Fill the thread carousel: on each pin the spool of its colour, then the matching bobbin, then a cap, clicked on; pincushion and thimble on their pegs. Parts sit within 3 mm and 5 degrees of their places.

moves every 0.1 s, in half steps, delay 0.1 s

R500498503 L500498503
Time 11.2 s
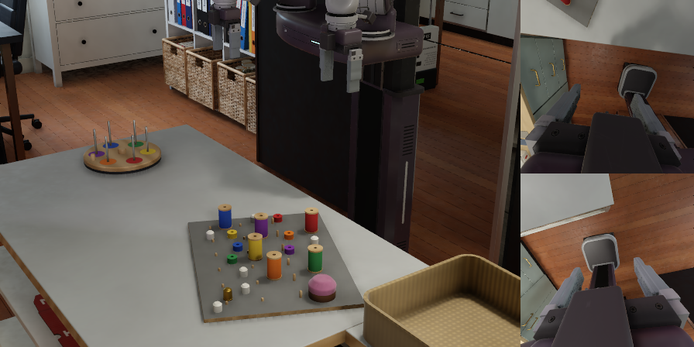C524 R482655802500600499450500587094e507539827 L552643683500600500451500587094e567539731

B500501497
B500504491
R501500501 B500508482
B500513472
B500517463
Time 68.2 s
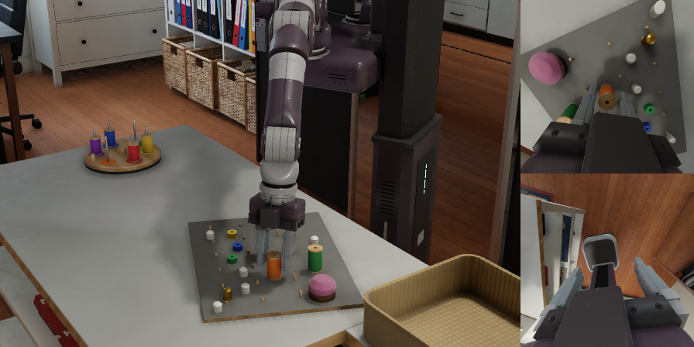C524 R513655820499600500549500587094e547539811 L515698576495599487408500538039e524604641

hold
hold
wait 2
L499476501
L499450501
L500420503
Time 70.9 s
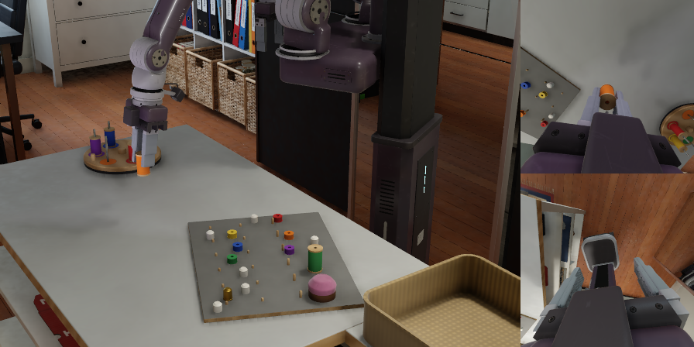C524 R512655820499600500549500587094e547539811 L442673646489599491440501580027e484564680

L444498595501520501500
L445498597501520501500
L446498598501522501500
L451498599501522501500
L454498599501520501500
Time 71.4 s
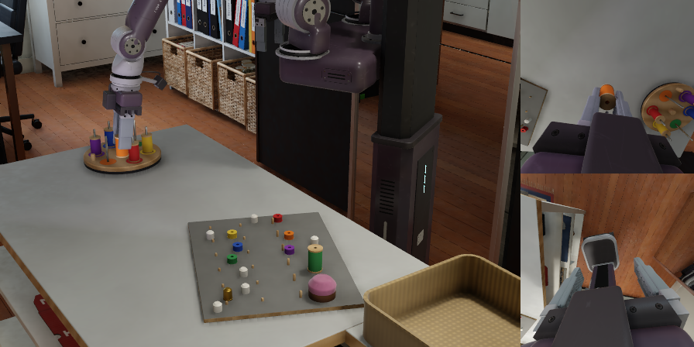C524 R512655820499600500549500587094e547539811 L427673672487599493458501591027e475564695

L455498600501520501500
L458498603501520501500
L461498606501520501500
L462498604501520501500
L465502599501520501500
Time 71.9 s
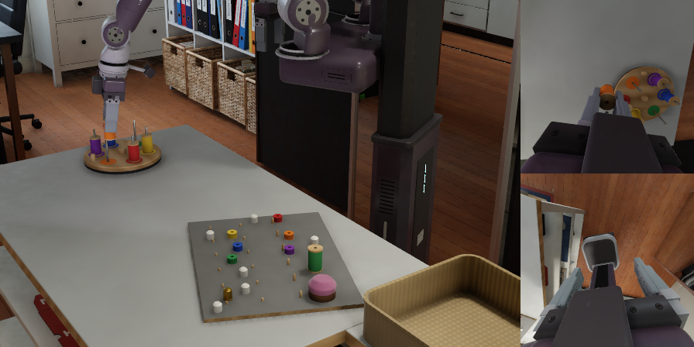C524 R512655820499600500549500587094e547539811 L415673700486599496475501597027e470565710

L470508587501518499500
L479516560501512499500
L491520530501506501500
L498512511
hold
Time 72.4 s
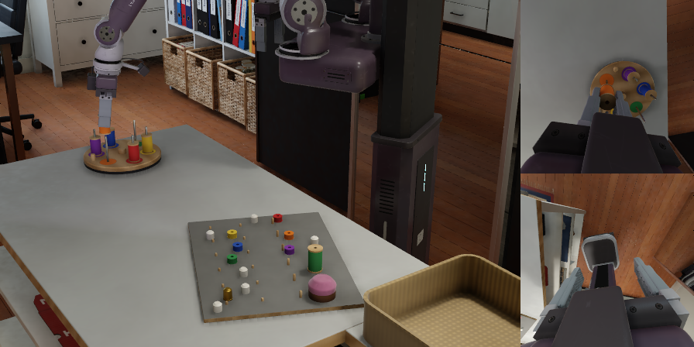C524 R512655820499600500549500587094e547539811 L410677714486599498484500599027e466570717

hold
hold
hold
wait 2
L504496498
hold
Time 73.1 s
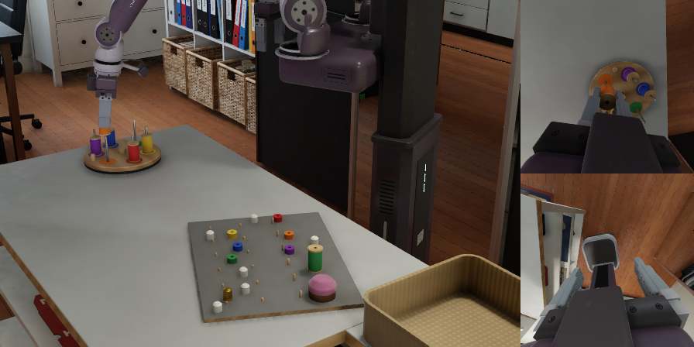C524 R512655820499600500549500587094e547539811 L410677714486599498484500599027e466570717

hold
hold
L504502501
L504506501
L504506501
L503506500
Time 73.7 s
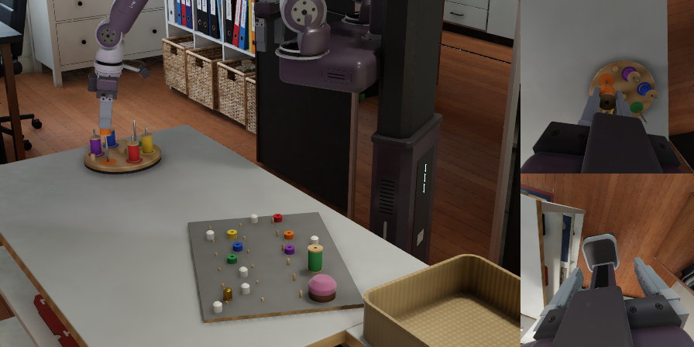C524 R512655820499600500549500587094e547539811 L410678714486599498484500599027e466571717

L503506500
L503506500
hold
hold
hold
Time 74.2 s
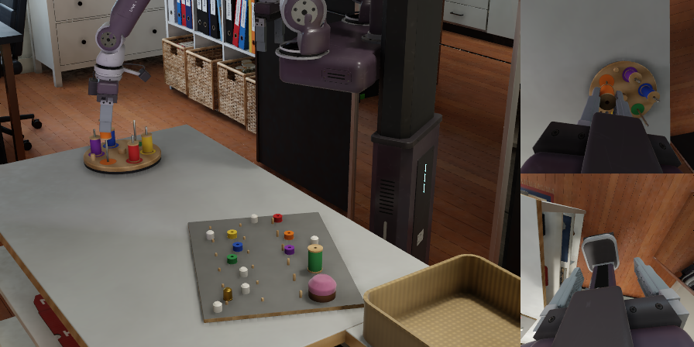C524 R512655820499600500549500587094e547539811 L410680714486599498484500599027e465572717

L504514501
L504534501
L503550500
Re500500500 L503558500e476540499
L503550500
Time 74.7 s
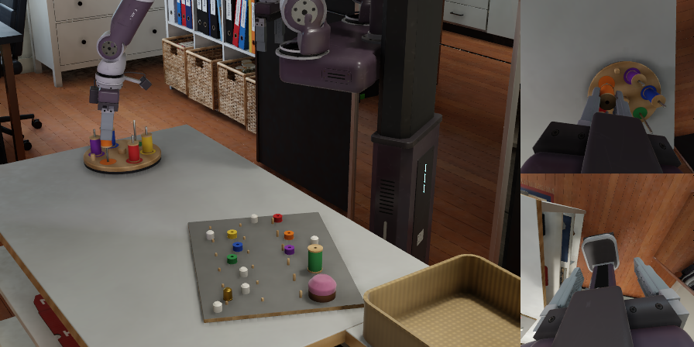C524 R512655820499600500549500587094e547539811 L410688714486599498484500599027e461579717

L503536500
L503518500
L503506500499500501510
hold
hold
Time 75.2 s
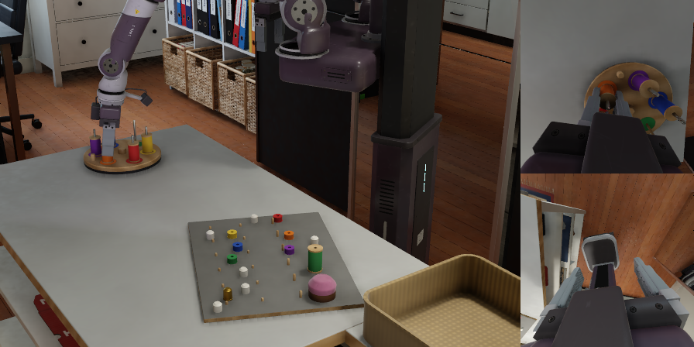C524 R512655820499600500549500587094e547539811 L410696714486599497484500599037e460583717

hold
hold
hold
L503476500
L504454498
L508436486500498500500
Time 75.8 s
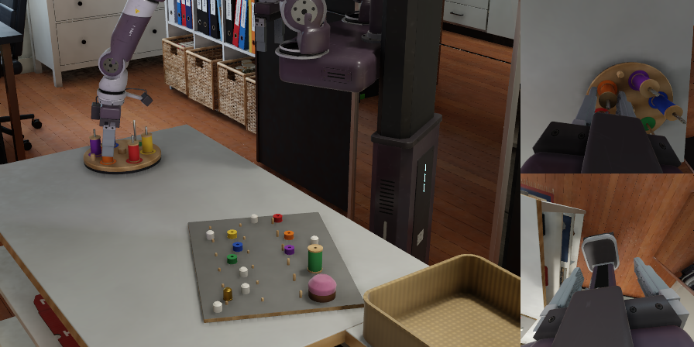C524 R512655820499600500549500587094e547539811 L410692714485599497484500599037e461579717

L513430466500494500503
L523450434500490500500
L533482410501486499500
L536496400501484499500
L539498400500484500500
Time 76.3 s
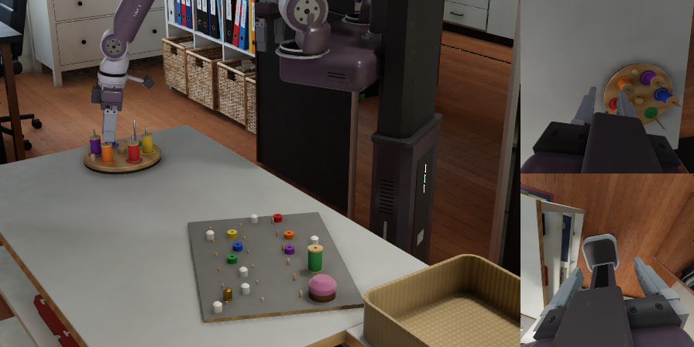C524 R513655820499600500549500587094e547539811 L416681698486599497476499597040e467570705

L541498401499484499500
L545498402499484499500
L549498404499484501500
L552498404499484501500
L554498405499484499500
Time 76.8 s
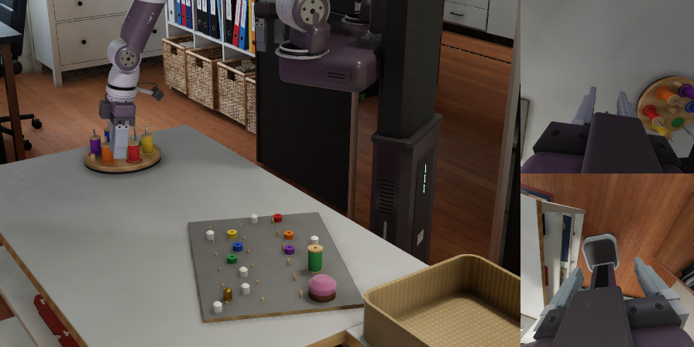C524 R512655820499600500549500587094e547539811 L427681670486599495461499592040e474569689

L555498406499484499500
L558498409499484499500
L561500412499484499500
L565500413497484500500
L569498414497484500500
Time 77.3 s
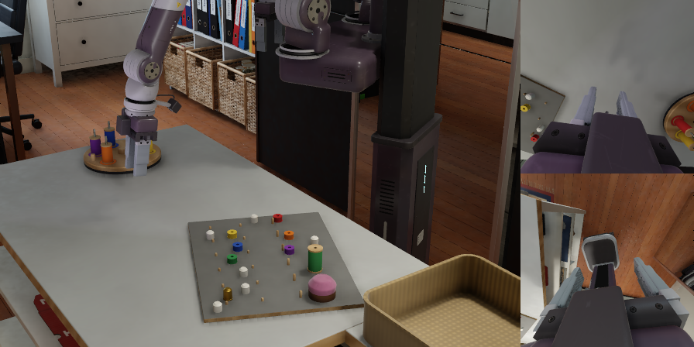C524 R512655820499600500549500587094e547539811 L442681645487599493448499585040e483569675

L571498419497484497500
L574498421497484497500
L577498424500484500500
L580498427501486501500
L583498429500486500500
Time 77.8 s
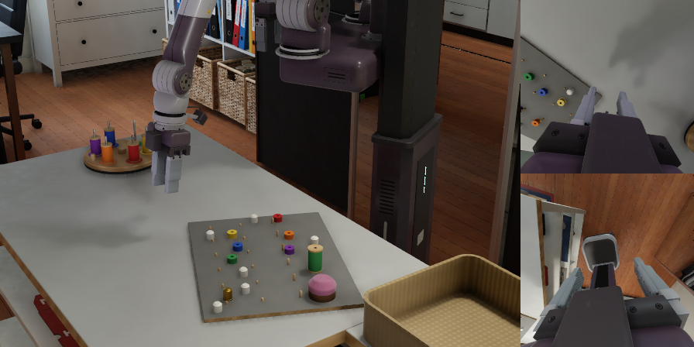C524 R512655820499600500549500587094e547539811 L462681623489599492436499577040e495571663

L586498432499486499500
L587500436499486499500
L590500439499486499500
L593500442499486499500
L593498445499486499500
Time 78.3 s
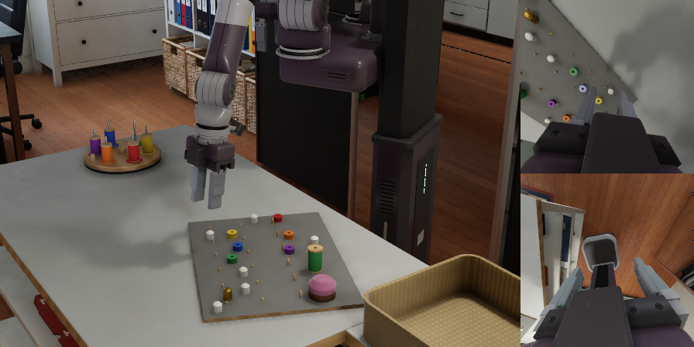C524 R513655820499600500549500587094e547539811 L486681605490599490426499568040e510574654

L595498449499486499500
L598498452499486499500
L599500456499486499500
L599498459499486499500
L601500463499488499500
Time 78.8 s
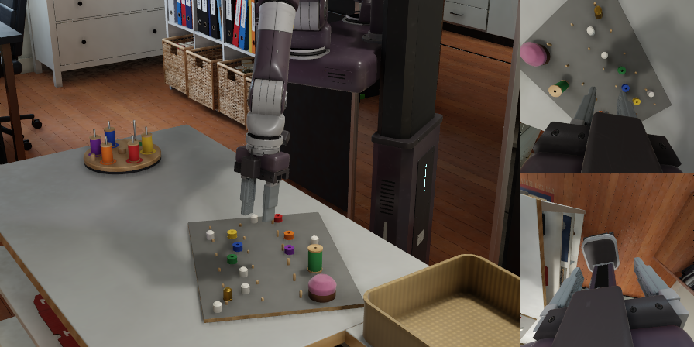C524 R513655820499600500549500587094e547539811 L513681591491599489418499557040e525578648

L598502466499488499500
L584512469499490499500
L566524477500492500500
L536532488
L511530497499498499500
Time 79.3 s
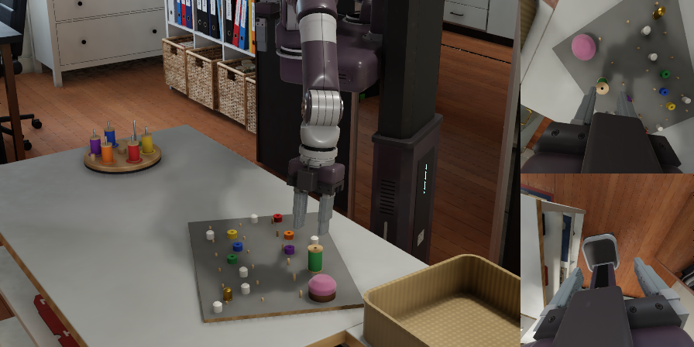C524 R513655820499600500549500587094e547539811 L535685583492599489413499550040e537587644

L499516501
L497504503
hold
hold
hold
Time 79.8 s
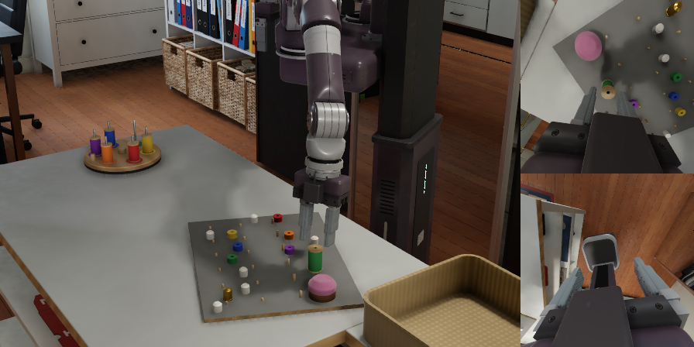C524 R513655820499600500549500587094e547539811 L535689583493599488413500549040e537589644

hold
L497496503
hold
L497498503
hold
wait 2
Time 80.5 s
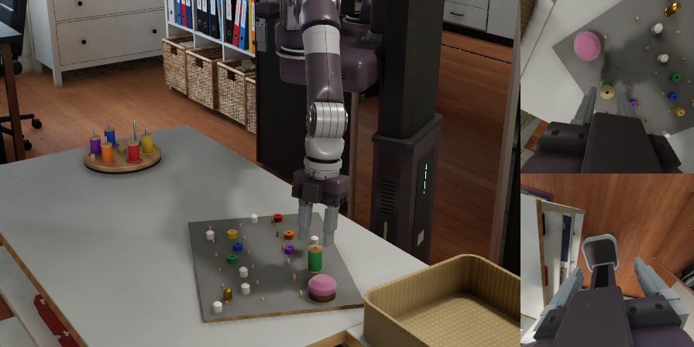C524 R513655820499600500549500587094e547539811 L535689583493599488413500549040e536589644

L500510503
L499524504
L500534503
L499534501
L500526503
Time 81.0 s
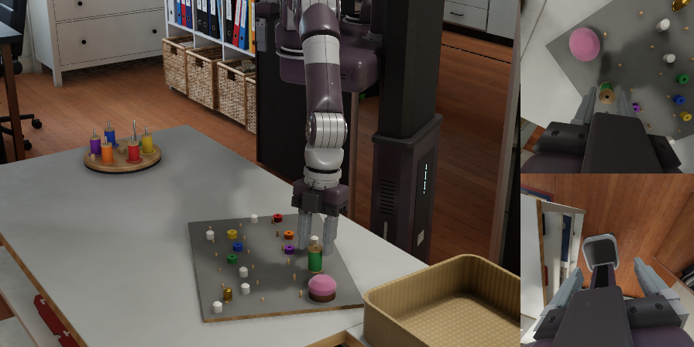C524 R513655820499600500549500587094e547539811 L535696583493599488413499549040e536594643

L500516503499500499500
L500506503
hold
hold
L500498503500500500460
